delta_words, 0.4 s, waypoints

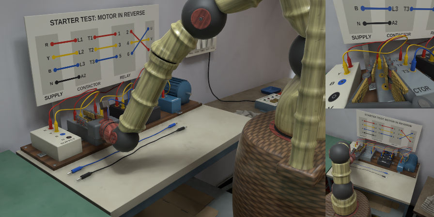R -283 469 1150, -61 8 79, 79 1 61, 19. Base. Camera 561, 0 35 93, 100 1 0

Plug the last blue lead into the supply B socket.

R right 34 up 28 near 47 tipaway 6 ccw 4 tipright 10 B500500500
